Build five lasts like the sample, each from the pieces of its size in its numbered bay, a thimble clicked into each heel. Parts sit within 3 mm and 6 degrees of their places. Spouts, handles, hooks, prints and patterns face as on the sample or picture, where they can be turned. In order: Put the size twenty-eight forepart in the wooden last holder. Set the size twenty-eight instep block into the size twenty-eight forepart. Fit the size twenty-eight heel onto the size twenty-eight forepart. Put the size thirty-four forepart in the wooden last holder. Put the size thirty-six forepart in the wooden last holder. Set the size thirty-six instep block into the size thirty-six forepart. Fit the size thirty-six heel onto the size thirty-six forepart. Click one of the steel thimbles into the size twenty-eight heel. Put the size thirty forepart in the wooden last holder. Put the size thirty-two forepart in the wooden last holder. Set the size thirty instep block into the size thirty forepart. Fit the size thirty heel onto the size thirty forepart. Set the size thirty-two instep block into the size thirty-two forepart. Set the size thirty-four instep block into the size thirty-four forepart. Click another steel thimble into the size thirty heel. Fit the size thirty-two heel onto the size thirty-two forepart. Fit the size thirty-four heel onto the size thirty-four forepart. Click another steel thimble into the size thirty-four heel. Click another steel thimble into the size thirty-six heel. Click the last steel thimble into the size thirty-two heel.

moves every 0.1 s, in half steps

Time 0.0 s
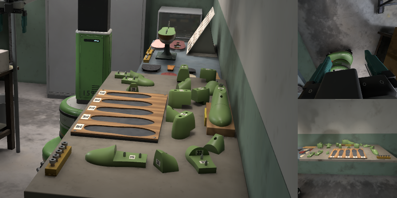C518 R356594761500600500400500504094e337568838

R500500500500500500478
R511502493500496500500
R530504481500490500500
R555510467500482500500
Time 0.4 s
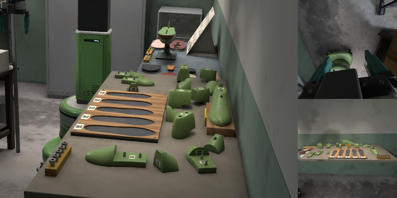C518 R360595758500600500400500499092e337568836

R576514456500474500500
R590518451500468500500
R598520452500466500500
R600520458500466500500e514516412
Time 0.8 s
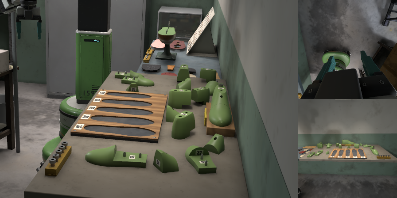C518 R380599748500600500403500476072e337569819

R603520462500466500500
R603522468500464498500
R604522474498464498500
R607522480498464500500
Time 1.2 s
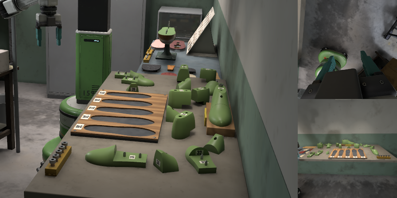C518 R402604742500600500413500451072e342572800

R607522486500462500500
R608522494500462498500
R608522500500462498500
R609522506500462500500
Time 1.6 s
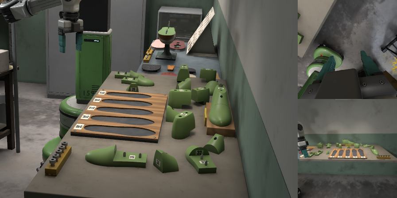C518 R426609741500600500430500429072e351574782

R608524514500462500500
R607522522500464498500
R605522526500464498500
R602522532500464500500
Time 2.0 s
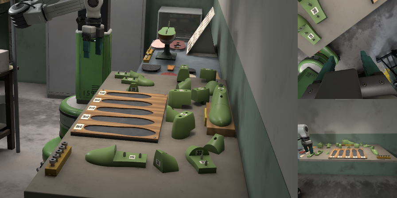C518 R448614746500600500452500412072e366576767

R600522539500464500500
R599524543500466498500
R597526547500466498500
R591530551500468500500
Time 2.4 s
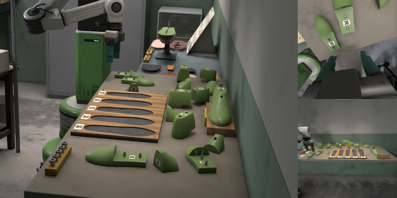C518 R469619756500600500476500403072e383580756

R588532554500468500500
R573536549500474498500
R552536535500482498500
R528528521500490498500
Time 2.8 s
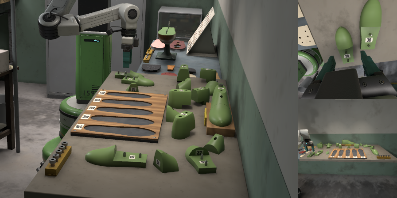C518 R483627765500600500493500400072e399584752

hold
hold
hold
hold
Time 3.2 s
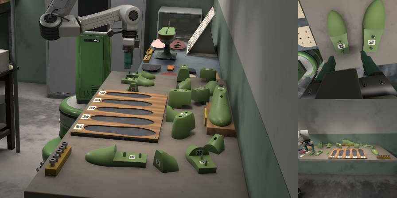C518 R484628765500600500494500400072e400584752

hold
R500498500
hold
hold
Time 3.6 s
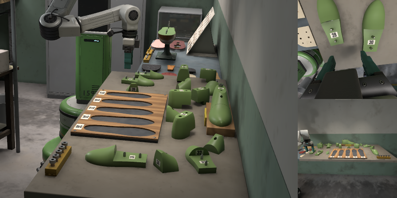C518 R484627765500600500494500400072e400584752

R500496500
R500482498
R500462498
R496440496
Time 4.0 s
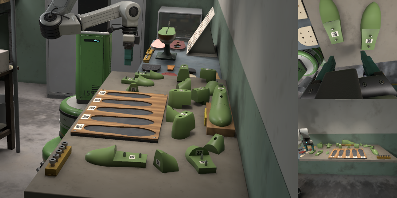C518 R483622765500600500494500400072e400583751

R491422491
R484416479
R477418468
R466432455
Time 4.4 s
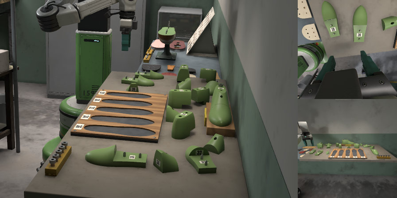C518 R479604759501600500494500400072e399575747

R459450446
R459472450
R468488461
R484498477
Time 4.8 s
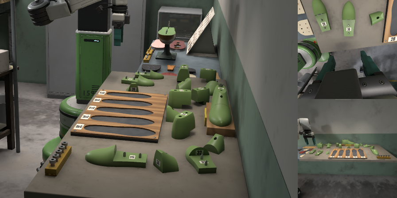C518 R472599750501600500494500400072e391569747

R495500492
hold
hold
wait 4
B501499501
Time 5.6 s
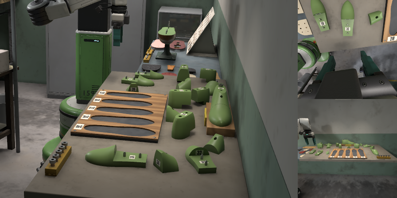C518 R472599749500600500494500400072e390569747

B503496504
B507491508
B512486513
R500500500 B516482517
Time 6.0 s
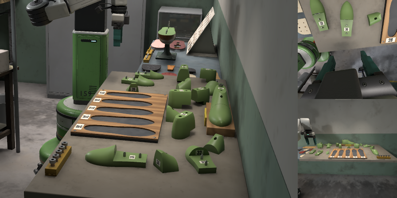C518 R472599747500600500497500400072e390569743

B519478521
B522474524
B525470528
B529467532
